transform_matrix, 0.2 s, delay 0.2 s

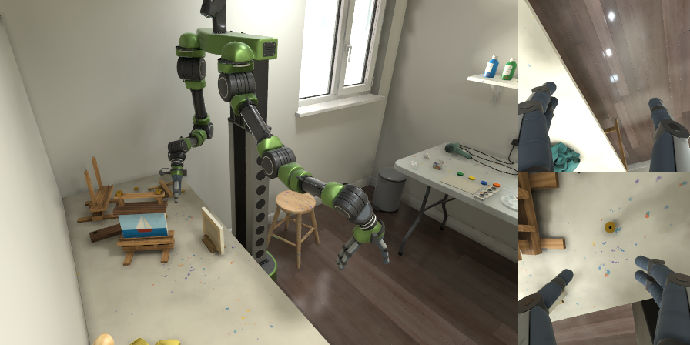R 326 47 122, 18 12 -98, -36 -91 -18, 88, tips 0 -53 145, 12 52 147, -12 52 147. L 40 920 247, 0 4 -100, -88 48 2, 126, tips 0 75 145, 12 -74 147, -12 -74 147. Base. Camera 736 1346 955, -50 -73 -47, -83 56 1
right matrix: 0.914 -0.364 0.180 0.326 -0.388 -0.913 0.122 0.047 0.120 -0.181 -0.976 0.122; gripper: 0.088; thumb: 0.000 -0.053 0.145; index: 0.012 0.052 0.147; middle: -0.012 0.052 0.147
left matrix: -0.477 -0.879 -0.002 0.040 -0.878 0.477 0.038 0.920 -0.033 0.020 -0.999 0.247; gripper: 0.126; thumb: 0.000 0.075 0.145; index: 0.012 -0.074 0.147; middle: -0.012 -0.074 0.147
base: 0.000 0.000 0.000

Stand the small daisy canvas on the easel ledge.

right matrix: 0.937 -0.276 0.213 0.327 -0.301 -0.949 0.096 0.047 0.176 -0.154 -0.972 0.123; gripper: 0.069; thumb: 0.000 -0.040 0.145; index: 0.012 0.040 0.147; middle: -0.012 0.040 0.147
left matrix: -0.477 -0.879 -0.001 0.040 -0.878 0.477 0.036 0.919 -0.031 0.018 -0.999 0.246
